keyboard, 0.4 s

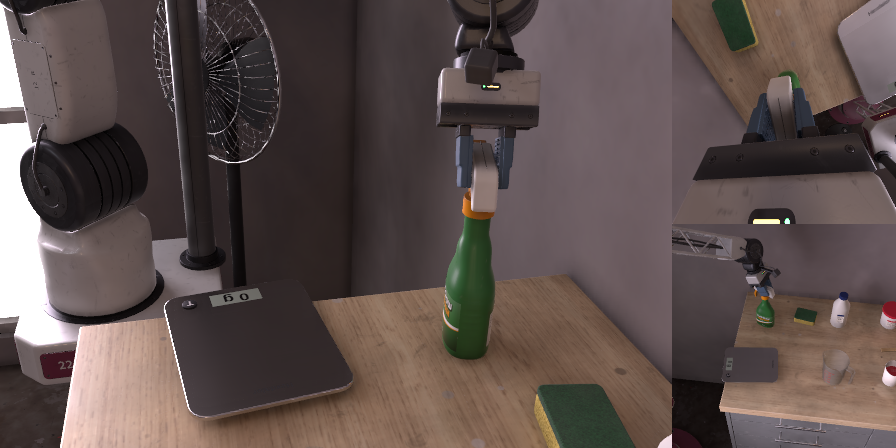R 151 292 676, -3 91 -41, -100 0 9, 25. Camera 498, 0 46 89, 100 -1 0

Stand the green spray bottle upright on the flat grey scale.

> r3 x7
